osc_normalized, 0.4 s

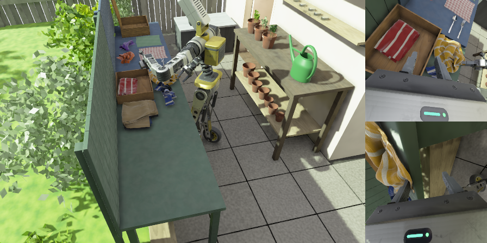R 294 -103 777, 44 66 -60, -33 -50 -80, 79. L 424 250 1057, 54 -46 -71, -59 -80 6, 45. Base. Camera -727 1748 2112, 36 -65 -66, -89 -46 -3

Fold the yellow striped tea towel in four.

[-0.011, -0.017, 0.019, -0.011, 0.002, 0.002, -0.12, 0.000, 0.000, 0.000, 0.000, 0.000, 0.000, 0.18, 0.000, 0.000, 0.000]
